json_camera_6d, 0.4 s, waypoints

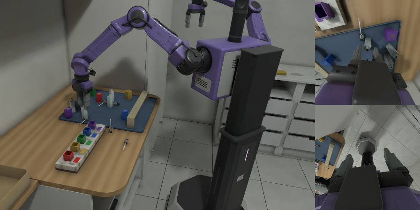R 224 -486 1589, -6 89 46, 84 -20 51, 94. L -367 -10 1299, -6 89 46, -84 -29 46, 35. Base. Camera 704, 6 -89 -46
{"right": {"position": [0.224, -0.486, 1.589], "rotation": [-0.540, -0.418, 0.730, 0.839, -0.201, 0.506], "gripper": 0.094}, "left": {"position": [-0.367, -0.010, 1.299], "rotation": [-0.541, 0.354, -0.763, -0.839, -0.293, 0.459], "gripper": 0.035}, "base": [0.000, 0.000, 0.000]}

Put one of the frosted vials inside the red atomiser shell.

{"right": {"position": [0.223, -0.486, 1.589], "rotation": [-0.540, -0.418, 0.730, 0.839, -0.201, 0.506], "gripper": 0.094}, "left": {"position": [-0.369, 0.012, 1.310], "rotation": [-0.541, 0.354, -0.763, -0.839, -0.293, 0.459], "gripper": 0.035}, "base": [0.000, 0.000, 0.000]}
